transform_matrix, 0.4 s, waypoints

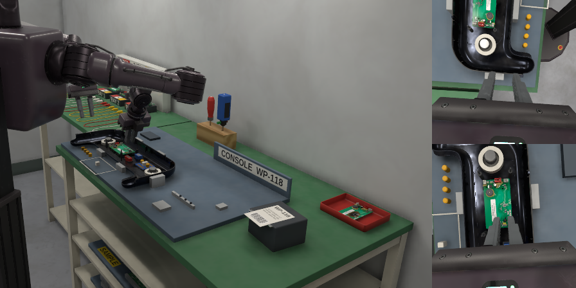R 440 -173 78, 24 35 -91, 82 -57 0, 13. L 509 53 131, -20 -28 -94, -81 59 0, 30. Base. Camera -1024 -943 664, 90 26 -34, 29 -95 4
right matrix: 0.518 0.821 0.239 0.440 0.744 -0.571 0.347 -0.173 0.421 -0.002 -0.907 0.078; gripper: 0.013
left matrix: -0.554 -0.807 -0.203 0.509 -0.758 0.590 -0.277 0.053 0.344 0.001 -0.939 0.131; gripper: 0.030
base: 0.000 0.000 0.000

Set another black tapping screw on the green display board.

right matrix: 0.221 0.969 0.107 0.334 0.879 -0.246 0.409 -0.291 0.423 0.003 -0.906 0.090
left matrix: -0.554 -0.807 -0.203 0.508 -0.758 0.590 -0.277 0.052 0.343 0.000 -0.939 0.131
